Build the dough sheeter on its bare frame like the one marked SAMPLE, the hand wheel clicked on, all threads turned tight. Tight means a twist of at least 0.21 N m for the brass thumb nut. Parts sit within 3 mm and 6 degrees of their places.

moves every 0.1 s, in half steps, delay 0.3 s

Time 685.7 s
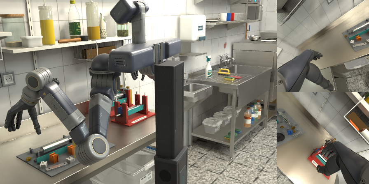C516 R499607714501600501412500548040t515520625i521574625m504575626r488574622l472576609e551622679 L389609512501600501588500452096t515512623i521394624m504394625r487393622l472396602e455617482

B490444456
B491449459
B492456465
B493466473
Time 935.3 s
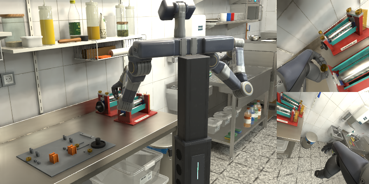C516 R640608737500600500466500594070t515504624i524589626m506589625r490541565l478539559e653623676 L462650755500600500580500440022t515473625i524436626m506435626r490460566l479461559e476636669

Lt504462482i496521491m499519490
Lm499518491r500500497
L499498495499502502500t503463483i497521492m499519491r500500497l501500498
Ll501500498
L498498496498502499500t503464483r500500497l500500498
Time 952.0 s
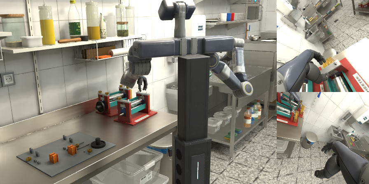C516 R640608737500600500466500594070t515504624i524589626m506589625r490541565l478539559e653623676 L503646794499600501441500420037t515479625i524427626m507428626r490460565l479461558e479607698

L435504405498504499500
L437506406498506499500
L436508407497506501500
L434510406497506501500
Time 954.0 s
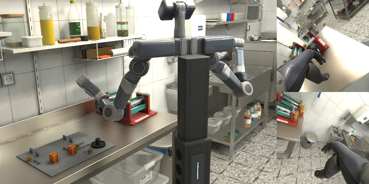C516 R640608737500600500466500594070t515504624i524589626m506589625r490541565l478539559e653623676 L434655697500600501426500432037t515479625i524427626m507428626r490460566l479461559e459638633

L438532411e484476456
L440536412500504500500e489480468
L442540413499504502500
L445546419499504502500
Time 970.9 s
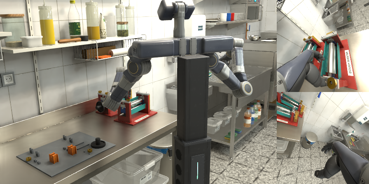C516 R639608737500600500466500594070t515504624i524589626m506589625r490541565l478539559e653623676 L477650756500600500488500401059t506490623i523416626m506416625r490460566l479461560e457630660

L504500472t508506501
L495502472t506510501
L486502476t503514501
L476502481t498516500
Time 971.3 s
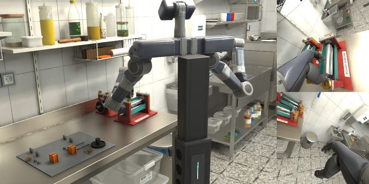C516 R640608737500600500466500594070t515504624i524589626m506589625r490541565l478539559e653623676 L482650753500600500488501401047t514478624i523416626m506416625r490460566l479461560e458631660

L475502488t495515500
Lt491512499
Lt490507500
Lt490502500
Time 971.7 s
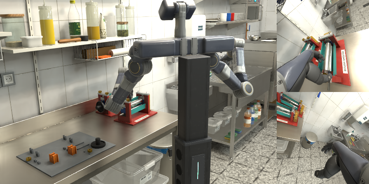C516 R640608737500600500466500594070t515504624i524589626m506589625r490541565l478539559e653623676 L480650750501600500488500401057t525488624i523416626m506416625r490460566l479461560e459633656

Lt492498500
Lt495496500
Lt497494500
L497498498t499493500
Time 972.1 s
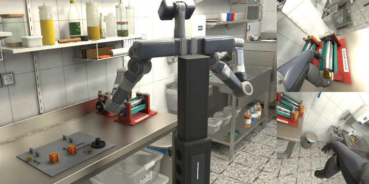C516 R639608737500600500466500594070t515504624i524589626m506589625r490541565l478539559e653623676 L478650749500600500489500401068t514499624i523416626m506416625r490460566l479461560e459633655

L492498502t500491500
L487498506t500491500
L489498507t500490500
L492498509t501488500
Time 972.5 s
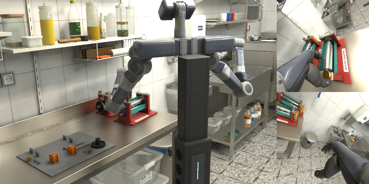C516 R640608737500600500466500594070t515504624i524589626m506589625r490541565l478539559e653623676 L478650749500600500488500401066t512497624i523416626m506416625r490460566l479461560e459633655

L496498511t502488500
L499498513t503487500
L502498513t504487500
L506498510t506488500
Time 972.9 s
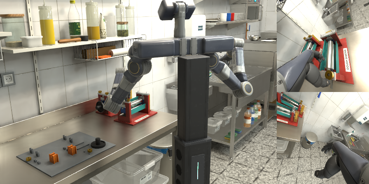C516 R639608737500600500466500594070t515504624i524589626m506589625r490541565l478539559e653623676 L476651751500600500489500401065t511496624i523416626m506416625r490460566l479461560e458633656

L510498510t507491500
L511498509t507495501
L512500507t507498501
L513500505t507502501e495492509
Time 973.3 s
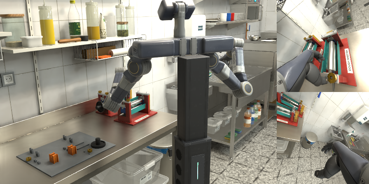C516 R639608737500600500466500594070t515504624i524589626m506589625r490541565l478539559e653623676 L475650754500600500488500401055t511486624i523416626m506416625r490460566l479461560e457631658

L512500503t506504501
L513500501t505506500
L515502497t504508500
L513502494t503508500
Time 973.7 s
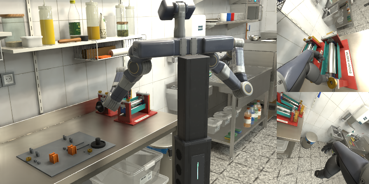C516 R640608737500600500466500594070t515504624i524589626m506589625r490541565l478539559e653623676 L477650756500600500488500401051t515482624i523416626m506416625r490460566l479461560e457630660

L512500491t503509500
L513500489t502510500
L511502485t501511500
L507502483t500511500
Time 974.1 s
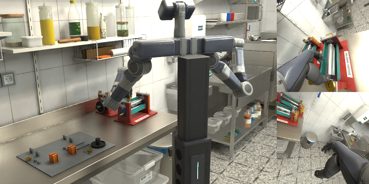C516 R640608737500600500466500594070t515504624i524589626m506589625r490541565l478539559e653623676 L479650756500600500488501401053t517484624i523416626m506416625r490460566l479461560e457630661

L504502481t499511500
L499502481t497511500
L497502482t495511499
L494502483t493509499
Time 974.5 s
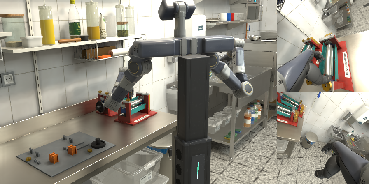C516 R640608737500600500466500594070t515504624i524589626m506589625r490541565l478539559e653623676 L482650755500600501488501401057t520488625i523416626m506416625r490460566l479461560e458631660

L491500483t492508499
L488500484t491507499
L486500487t491503499
L487502490t492499499
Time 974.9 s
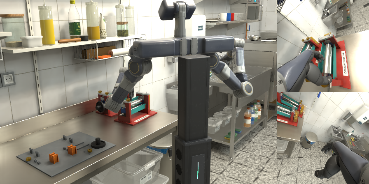C516 R640608737500600500466500594070t515504624i524589626m506589625r490541565l478539559e653623676 L482650752501600500489500401062t520493624i523416626m506416625r490460566l479461560e459632658

L486500492t492497500
L482500494t492495500
L485500498t495493500
L486500501t498492500
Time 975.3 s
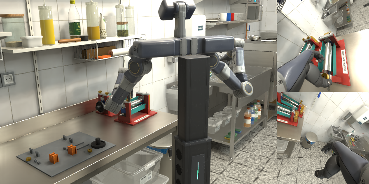C516 R640608737500600500466500594070t515504624i524589626m506589625r490541565l478539559e653623676 L480651750500600500489500401068t515499624i523416626m506416625r490460566l479461560e459633656

L486500504t498490500
L485500505t497489500
L490498510t498487500
L494498510t501489500
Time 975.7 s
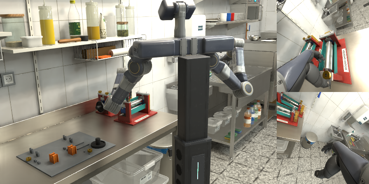C516 R640608737500600500466500594070t515504624i524589626m506589625r490541565l478539559e653623676 L478651749500600500489500401068t514499624i523416626m506416625r490460566l479461560e458633655

L498498511t503488500
L499498513t504487500
L505498512t506490501
L508498509t507493501
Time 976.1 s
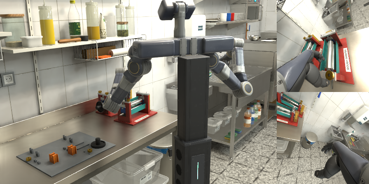C516 R639608737500600500466500594070t515504624i524589626m506589625r490541565l478539559e653623676 L475651751500600500489500401063t509494624i523416626m506416625r490460566l479461560e457632656

L511498509t508495501
L511500509
L511500504t507502500
L513500501t507504500
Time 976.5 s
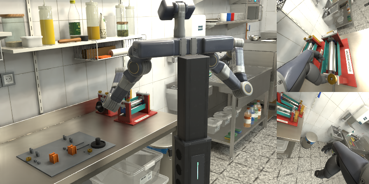C516 R639608737500600500466500594070t515504624i524589626m506589625r490541565l478539559e653623676 L476650754500600500488500401052t511483624i523416626m506416625r490460566l479461560e457631658

L516500500t506506500
L514500499t504508500
L512502495t503508500
L512502491t502509500
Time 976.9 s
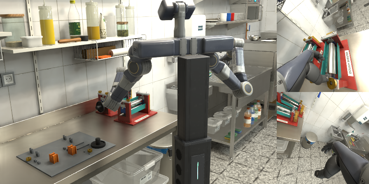C516 R640608737500600500466500594070t515504624i524589626m506589625r490541565l478539559e653623676 L478650756500600500488500401051t517482624i523416626m506416625r490460566l479461560e457630660

L514502487t502510501
L515502486t503511501
L513502482t504513501
L500498496500500500500t506515500
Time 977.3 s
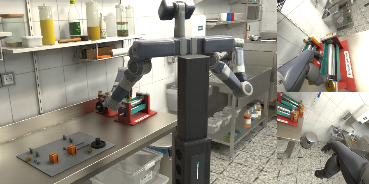C516 R640608737500600500466500594070t515504624i524589626m506589625r490541565l478539559e653623676 L479650756500600501488501401053t515484624i523416626m506416625r490460566l479461560e458630661

Lt507518500
Lt505517499
Lt504516499
Lt503517498
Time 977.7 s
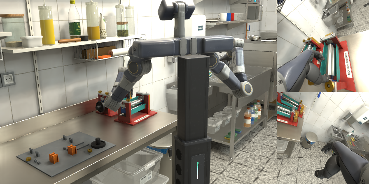C516 R640608737500600500466500594070t515504624i524589626m506589625r490541565l478539559e653623676 L480650757500600501488501401055t516486625i523416626m506416625r490460566l479461560e458631661

Lt503517498
Lt502513499i500501500m500502500
L503500490t499503500i500504500m500505500
L503498495497500498500t499496500
L502488497t499499500i500505500m500505500
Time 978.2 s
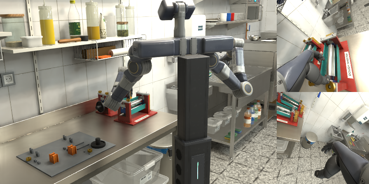C516 R640608737500600500466500594070t515504624i524589626m506589625r490541565l478539559e653623676 L480650757500600501488501401057t516488624i523416626m506416625r490460566l479461560e458630661

L499476497t500497500i500505500
L492478458t500495500i500503500m500503500
L485488403t500501500m500501500
L485496406t500495500i500504500m500503500
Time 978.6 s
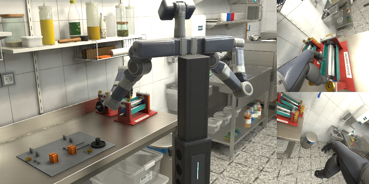C516 R640608737500600500466500594070t515504624i524589626m506589625r490541565l478539559e653623676 L480648756501600500488500401049t515486624i523421626m506421625r490460566l479461560e458629662

L494498450t500501500i500501500m501500500
hold
Lt500501500m500499500
Li500499500
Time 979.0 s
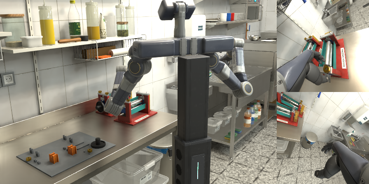C516 R640608737500600500466500594070t515504624i524589626m506589625r490541565l478539559e653623676 L478646742501600500489500401043t515482624i523425626m506424625r490460566l479461560e459635652

hold
L499500497t500499500i500501500
L497506501t500492499i500505499m500503499r500500499l500500499
L497514505501500503500t500498500i500501500m500501500r500500501l501500500
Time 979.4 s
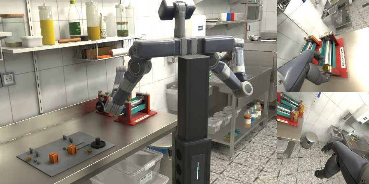C516 R640608737500600500466500594070t515504624i524589626m506589625r490541565l478539559e653623676 L478646742501600500488500401044t515483624i523424626m506423625r490460566l479461560e459635651

L498520503t500490498i500505499m500505499r500500499l500500499
L497520501t500502501i500499501m500500501r500500501l500500501
L498512499i500499500
Lt500505501m500499501
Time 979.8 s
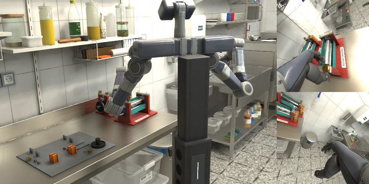C516 R640608737500600500466500594070t515504624i524589626m506589625r490541565l478539559e653623676 L478648743499600500488500401038t515479624i523426625m506425625r490460566l479461559e460635651

hold
hold
Lt500494500i500505500m500505500
Lt500494500
Lm500505500
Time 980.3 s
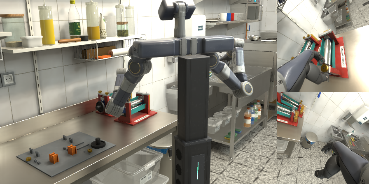C516 R640608737500600500466500594070t515504624i524589626m506589625r490541565l478539559e653623676 L477650743499600500488500401040t515481624i524426625m506426625r490460566l478461560e461636650

Lt500495500i500505500m500505500
Lt500496500m500505500
Lt500496500i500505500m500505500
Lt500501500i500505500m500506500
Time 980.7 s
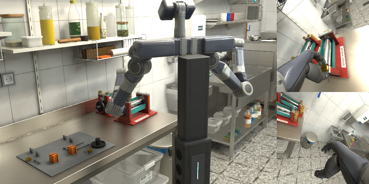C516 R640608737500600500466500594070t515504624i524589626m506589625r490541565l478539559e653623676 L477650743499600500488500401029t515475624i523430625m506431625r490460566l478461560e461636650

Li500505500m500501500
Lt500496499i500501500m500502499
Lt501479494i499507498m500508496r500500498l501500498
Lt503469489i498511496m499513494r500500497
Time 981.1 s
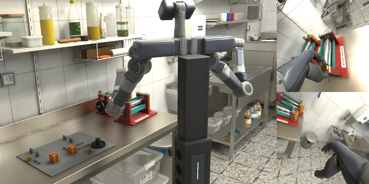C516 R640608737500600500466500594070t515504624i524589626m506589625r490541565l478539559e653623676 L477650743499600500488500401023t515474625i524436626m506436626r490460566l478461560e461636650

Li498512495l501500497
L499498497t503471489i498513495m499514494r500500497l501500497
L499498497501502498500i498514495m500514494r500500497
Lt503471489m500514494r500500497l501500497
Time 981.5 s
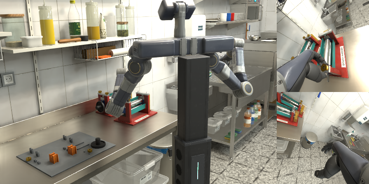C516 R640608737500600500466500594070t515504624i524589626m506589625r490541565l478539559e653623676 L477651743499600500488500401019t515470624i524437625m506437625r490460564l479461558e461636650

L500498496501504498500t503470488m500515494r500500497
L500498496500504500500i497515495l500500498
L499498497500504500500t503469487m500515493r500499497l500500498
L499498497500506500500t503467486i497517494m500517492l500499498e490492501
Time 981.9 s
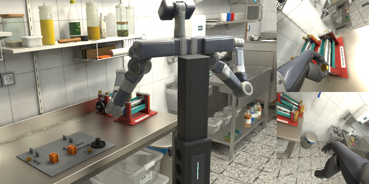C516 R640608737500600500466500594070t515504624i524589626m506589625r490541565l478539559e653623676 L477651743500600500487500401018t516470624i524437625m505437625r490460561l479461555e461636650

L499498497500510500500t503467485
L499498497500512500500t503466485i498518493r499499498l500499499
L499498497500518500500t502465484i497519493m501517492l500499499
L501498498500522500500t502464483i497520492m501518491r500499499
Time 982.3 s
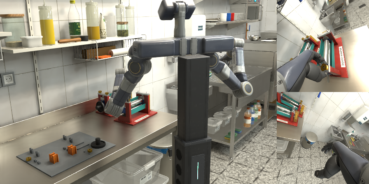C516 R640608737500600500466500594070t515504624i524589626m506589625r490541565l478539559e653623676 L477650743500600500483500401017t516470624i524436625m505438625r491459558l479460552e460636650

L502498497501528498500t501464483r500498499l500499499
L502498497501532498500
L503498495500536500500i496519492
L503498495500538500500
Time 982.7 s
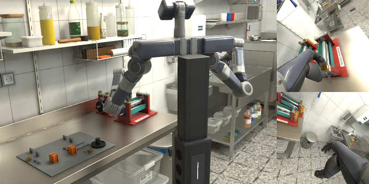C516 R640608737500600500466500594070t515504624i524589626m506589625r490541565l478539559e653623676 L477650743500600500469500405017t518470624i524437625m506438625r490459556l479459551e458634650

L503498495500540500500t497464483
L503498495500542500500
L503498495500542500500
L501498494500540500500t494464483m499516492
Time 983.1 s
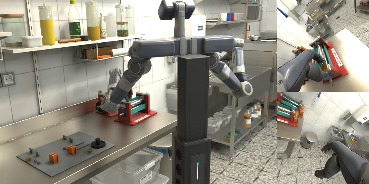C516 R640608737500600500466500594070t515504624i524589626m506589625r490541565l478539559e653623676 L477651743500600500446500416017t521470624i522436625m507438625r490457556l478459551e455632652

L501498494498538499500
L503498495498534499500
L501498494501522498500t491464483e488484512
hold
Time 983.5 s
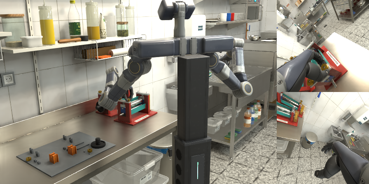C516 R640608737500600500466500594070t515504624i524589626m506589625r490541565l478539559e653623676 L477651743500600500424500435017t522469624i522436625m506439625r490457556l478459551e452627656

hold
L501498494499520502500t488464483
L501498494499534502500
L501498494498526499500
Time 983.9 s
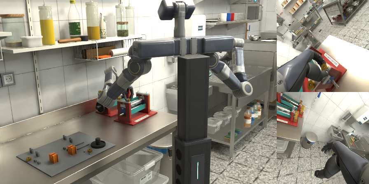C516 R640608737500600500466500594070t515504624i524589626m506589625r490541565l478539559e653623676 L477651743501600501417501445016t523469624i522436625m506439625r490457556l478459551e450625659

Lt486464482
L501498494500504500500
hold
Lt492471488i499515495m500511495
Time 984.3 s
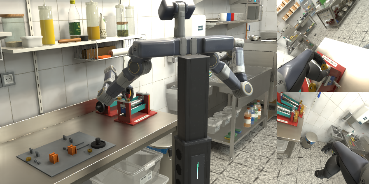C516 R640608737500600500466500594070t515504624i524589626m506589625r490541565l478539559e653623676 L477651743501600500409501458016t523469624i521436625m506439625r490457556l478459551e449622662

Lt495490498i500505499m500504499
Lt500501500i500499500m500499500
Lt500502500i500498500m500498500
Lt499503500i500497500m500497500
Lt499504500i500496500m500496500
Lt495510500i501492500m501490500r500502504l500500503
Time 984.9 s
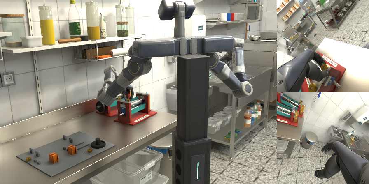C516 R640608737500600500466500594070t515504624i524589626m506589625r490541565l478539559e653623676 L477650743501600500409501458018t524470624i521435625m505439625r490457556l478459551e449622662

Lt494508500i501495500m501489500r500501504l500501503
Lt494505500i502497500m501493500r500502507l501502506
Lt496501500m500498500l500501504
L499494497m500501500r500500504l500500503
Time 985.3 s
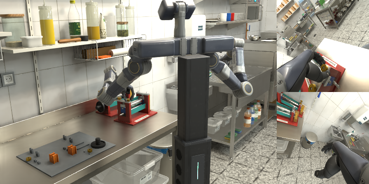C516 R640608737500600500466500594070t515504624i524589626m506589625r490541565l478539559e653623676 L478650743501600500409500459029t522475624i522430625m506433625r490458557l478459551e449622662

L499470497r500500502l500500502
L495446493r500500502
L470448469500494500500
L441464442500484500500t499500500r500500502l501500501
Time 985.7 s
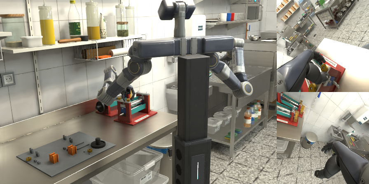C516 R640608737500600500466500594070t515504624i524589626m506589625r490541565l478539559e653623676 L477650743501600500409500459038t516480624i523427625m506426625r490459563l478460557e449622662

L426482425500472500500e483520425
L420494419500464500500
L418500418500458500500
L421504422500454500500
